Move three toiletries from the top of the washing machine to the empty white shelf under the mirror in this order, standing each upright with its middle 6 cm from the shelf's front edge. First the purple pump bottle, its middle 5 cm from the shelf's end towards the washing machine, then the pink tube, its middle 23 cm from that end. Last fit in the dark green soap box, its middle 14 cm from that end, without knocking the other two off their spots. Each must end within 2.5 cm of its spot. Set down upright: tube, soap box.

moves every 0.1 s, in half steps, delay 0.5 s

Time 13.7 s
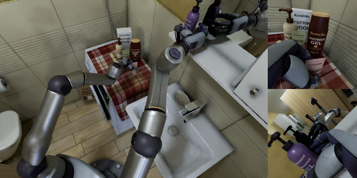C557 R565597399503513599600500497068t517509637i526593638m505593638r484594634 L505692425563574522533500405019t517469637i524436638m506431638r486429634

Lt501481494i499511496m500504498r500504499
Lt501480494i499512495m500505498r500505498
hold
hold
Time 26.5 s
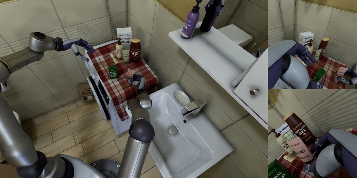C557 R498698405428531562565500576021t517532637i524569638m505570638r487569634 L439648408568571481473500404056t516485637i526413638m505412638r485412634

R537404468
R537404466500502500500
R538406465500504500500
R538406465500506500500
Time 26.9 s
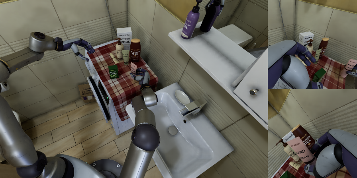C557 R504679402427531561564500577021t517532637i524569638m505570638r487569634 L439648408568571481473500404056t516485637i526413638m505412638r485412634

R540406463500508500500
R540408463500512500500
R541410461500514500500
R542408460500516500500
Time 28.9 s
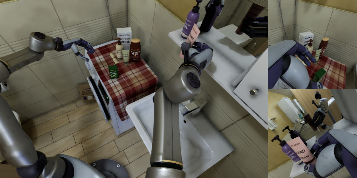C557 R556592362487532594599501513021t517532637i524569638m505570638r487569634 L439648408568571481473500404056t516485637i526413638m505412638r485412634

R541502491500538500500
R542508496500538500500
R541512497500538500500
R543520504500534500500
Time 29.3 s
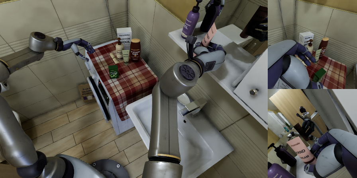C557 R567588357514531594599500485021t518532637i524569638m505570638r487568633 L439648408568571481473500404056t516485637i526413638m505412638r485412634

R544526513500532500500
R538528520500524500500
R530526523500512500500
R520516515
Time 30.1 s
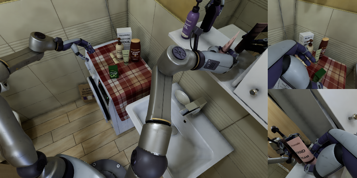C557 R587594357556531577581501441021t518532637i524569638m506570638r487568633 L439648408568571481473500404056t516485637i526413638m506412638r485412634

hold
R500502500
R500506500
R500508500
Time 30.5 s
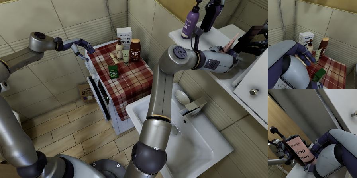C557 R589595358557531576580500440021t517532637i524568638m505570638r487568633 L439648408568571481473500404056t516485637i526413638m506412638r485412634

R500508500
R500510500
R500500500
hold
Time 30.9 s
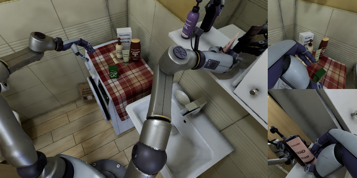C557 R589595358557531576580500440021t517532637i524568638m506570638r487569633 L439648408568571481473500404056t516485637i526413638m506412638r485412634

hold
hold
hold
hold
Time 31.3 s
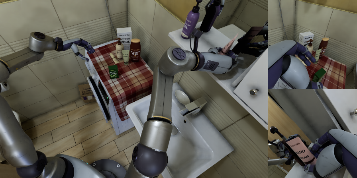C557 R589596358557531576580500440021t517532637i524568638m505570638r487569633 L439648408568571481473500404056t516485637i526413638m505412638r485412634

R502500501t500513497i500494498m500495498r500499500
Rt500503500i500499500m500499500
Rt500499500i500501500m500501500r500501500
Rt500499500i500501500m500502500r500502500
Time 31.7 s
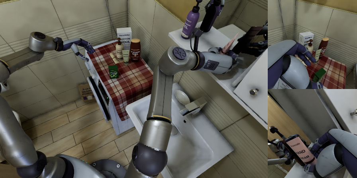C557 R589596358557531576580500440021t517532637i524568638m506570638r487569633 L439648408568571481473500404056t516485637i526413638m505412638r485412634

Rt500499500i500502500m500502500r500503500
Rt500498500i500503500m500503500r500503500
Rt500494499i501507500m500506500r499507500
Rt499490499i501512500m500511500r499512500
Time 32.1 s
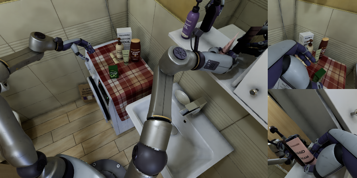C557 R589596358557531576580500440023t517530638i524569638m505571638r487569633 L439648408568571481473500404056t516485637i526413638m506412638r485412634

Rt499490500i501512500m500511500r499512500
Rm500507500
Rt500497500
hold
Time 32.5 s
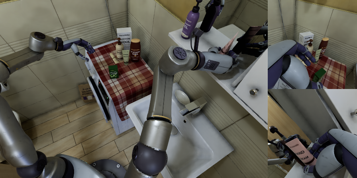C557 R589596358557531576580500440029t517528638i524572638m506574638r486572633 L439648408568571481473500404056t516485637i526413638m505412638r485412634

hold
hold
hold
hold
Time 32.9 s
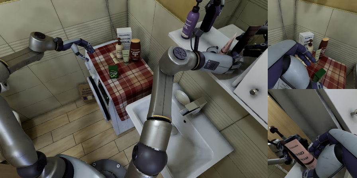C557 R589596358557531576580500440051t516518637i526585638m505586638r485585633 L439648408568571481473500404056t516485637i526413638m506412638r485412634

R486496485t500497500i500503500m500503500r500504500
R470490470499498502500t500491500i501509500m500509500r499509500
R449486465497488508500t500486500i501514500m500514500r499514500
R433490474495478513500t500483500i502516500m500516500r499515500
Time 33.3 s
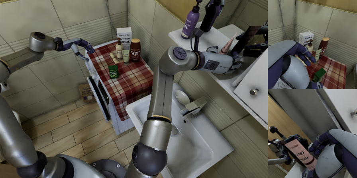C557 R589596358557531576580500440052t516517637i526586638m506586638r485586633 L439648408568571481473500404056t516485637i526413638m505412638r485412634

R429492479497474516500i501512500m500512500r499512500
R434502494496470518500
R441506500496468518500
R444510504494468517500
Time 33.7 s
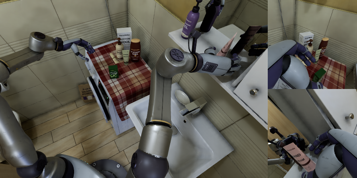C557 R584595354556532577581500441064t516511637i526592638m505592638r484592633 L439648408568571481473500404056t516485637i526413638m505412638r485412634

R449516506495468515500
R454522509497468516500
R459526513497470516500
R460530518497468516500
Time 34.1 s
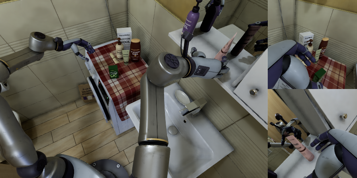C557 R570594351538538584589508456093t516497637i528606638m505606638r483606634 L439648408568571481473500404056t516485637i526413638m505412638r485412634

R464532519498468516500
R467536520501468515500
R466540524502468513500
R465544526504468514500
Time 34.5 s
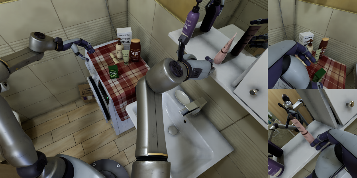C557 R558598353512544589596518478094t516496637i528607638m505607638r483607633 L439648408568571481473500404056t516485637i526413638m506412638r485412634

R462550529504468514500
R460556530506468513500
R454564535509468512500
R451570536511470510500
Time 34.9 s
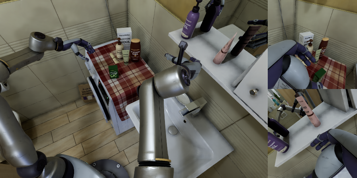C557 R547606358483544588595530503094t516496637i528607638m506607638r483607633 L439648408568571481473500404056t516485637i526413638m506412638r485412634

R446574538513474507500
R446576538513478505500
R442578537514482503500
R443576535515486501500
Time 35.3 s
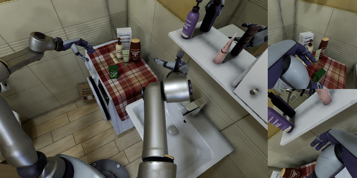C557 R539615363461539583589538524094t516496637i528607638m505607638r483607633 L439648408568571481473500404056t516485637i526413638m506412638r485412634

R447564530515492499500
R455554526513496498500
R458552523510500495500
R450562527511502493500
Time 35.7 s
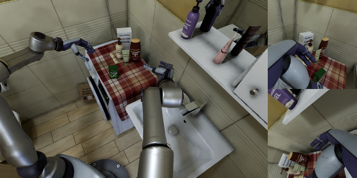C557 R525633372441527576579539547094t516496637i528607638m506607638r483607633 L439648408568571481473500404056t516485637i526413638m505412638r485412634

R441568530513504494500
R434572530513508492500
R432570529512512491500
R430570531508516490500
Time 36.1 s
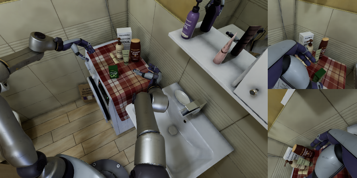C557 R514646378437520575577533555094t516496637i528607638m506607638r483607633 L439648408568571481473500404056t516485637i526413638m505412638r485412634

R430568531506520489500
R427570532507524487500
R429568532507526487500
R427568532505528487500
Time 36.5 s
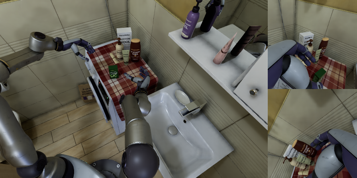C557 R501661385442516580581523554094t516496637i528607638m505607638r483607633 L439648408568571481473500404056t516485637i526413638m505412638r485412634

R428568530503528486500
R435566528502526488500
R451556525503520491500
R467546522502512494500
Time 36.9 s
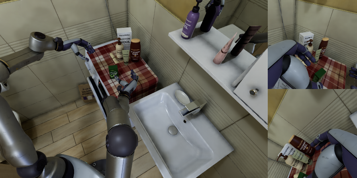C557 R486676392457516589590512541094t516496637i528607638m505607638r483607633 L439648408568571481473500404056t516485637i526413638m505412638r485412634

R481532517501506498500
R492516510
hold
R500500500500500500500
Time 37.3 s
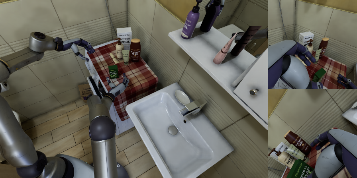C557 R473690398478517596597502522094t516497637i528607638m505607638r483607633 L439648408568571481473500404056t516485637i526413638m506412638r485412634

hold
R499502504t500502500i500497500m500498500r500496500
R496510522t500504500i500495500m500496500r501494500
R496518543t500504500i500495500m500496500
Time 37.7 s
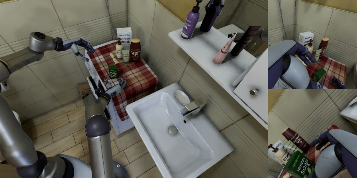C557 R470696401482517597598500518094t516497637i528607638m505607638r483607633 L439648408568571481473500404056t516485637i526413638m506412638r485412634

R494520553t500501500i500501500m500501500
R492520554t500505500i500497500m500499499
R492516546502500501500t500501500i500498500m500498500
R494510534t500505500i500497500m500498500
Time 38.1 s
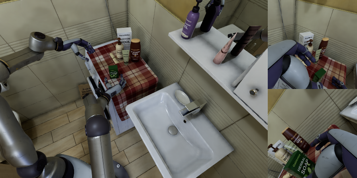C557 R469696401482517597598500518093t516497637i528606638m505606638r483606633 L439648408568571481473500404056t516485637i526413638m505412638r485412634

R496504518t501512500i500493500m500496500
Rt500499500i500501500m500499500
R500500500i500502500
hold
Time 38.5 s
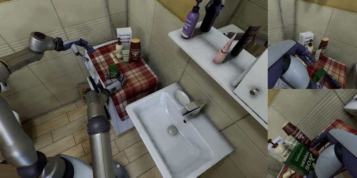C557 R468701412482517597598500518086t516501637i527602638m506604638r484601633 L439648408568571481473500404056t516485637i526413638m506412638r485412634

Rt500502500i500497500m500497500r500496500
Ri500496500m500495500r501494500
Ri500496500m500495500
Rt500503500i500496500m500495500r500495500
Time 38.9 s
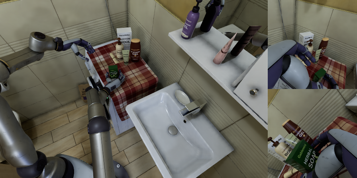C557 R467702416482516597598500518076t517507637i527598638m506600638r484601633 L439648408568571481473500404056t516485637i526413638m506412638r485412634

Rt500503500i500496500m500495500r500495500
Rt500503500i500496500m500495500r500495500
Rt500503500i500496500m500495500r500495500
Rt500503500i500495500m500495500r500495500
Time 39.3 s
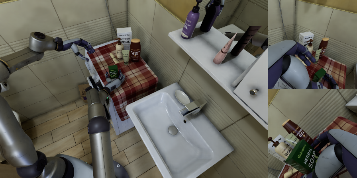C557 R467702416482516597598500518074t517506637i527597638m506597638r484596634 L439648408568571481473500404056t516485637i526413638m506412638r485412634

Rt500503500i500495500m500495500r500495500
Rt500503500i500495500m500495500r500495500
Rt500499500i500495500m500499500r500501500
Ri500495500m500501500
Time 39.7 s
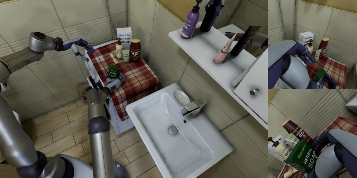C557 R467702416482516597598500518067t517509637i526592638m506592638r485591634 L439648408568571481473500404056t516485637i526413638m506412638r485412634

Rt500510499i500496499m500497499r500499500
Rt501522498i499492499m500493499
Rt502529496i499487498m500491498r500496500
Ri499485497r500496500
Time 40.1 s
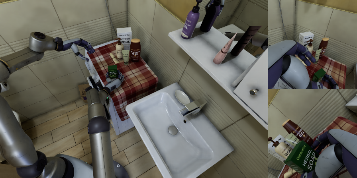C557 R467702416482516597598500518060t517510637i526586638m505586638r485586634 L439648408568571481473500404056t516485637i526413638m505412638r485412634

Rt502527495i499482496m500488497
Ri499483497r500496499
Rt501528495r500496499
R500496500500498500500
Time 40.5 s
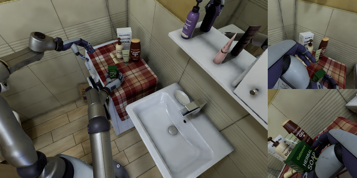C557 R467702416482516597598500518057t517512637i526585638m506586638r485586634 L439648408568571481473500404056t516485637i526413638m505412638r485412634

R504476499500496500500
R515452501500492500500
R530426498500480500500
R547414493500470500500
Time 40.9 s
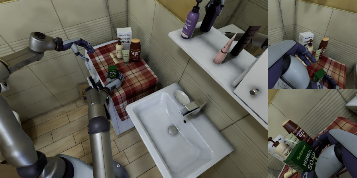C557 R467702416482516597598500518055t517513637i525584638m506585638r485585634 L439648408568571481473500404056t516485637i526413638m505412638r485412634

R558408486500464500500
R560414481500462500500
R561416477502464501500
R562416475502466501500
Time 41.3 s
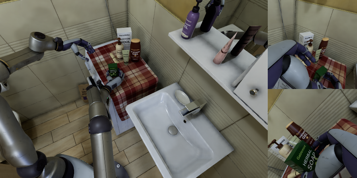C557 R469695416477516596597500523055t517513637i525584638m505584638r485585634 L439648408568571481473500404056t516485637i526413638m506412638r485412634

R559418476500470500500
R559416476501474498500
R557418477503478499500
R557414477502482501500
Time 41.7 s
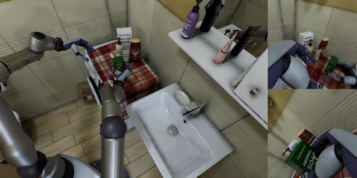C557 R480676413453516587588500548055t517513637i525584638m505584638r485585634 L439648408568571481473500404056t516485637i526413638m505412638r485412634

R554412479500488500500
R557406477501492498500
R554406479
R554406479
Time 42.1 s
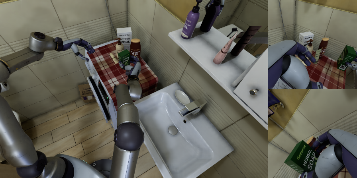C557 R492657408435515574575500566055t517513637i525584638m506584638r485585634 L439648408568571481473500404056t516485637i526413638m505412638r485412634

R553406476500502500500
R554406474497508501500
R554404472497516501500
R554408472498522499500
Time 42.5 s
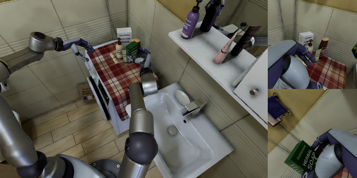C557 R502641403429516569570500572055t517513637i525584638m506584638r485585634 L439648408568571481473500404056t516485637i526413638m506412638r485412634

R559414472498530499500
R561422472499534502500
R554434474499536502500
R553448476497538501500
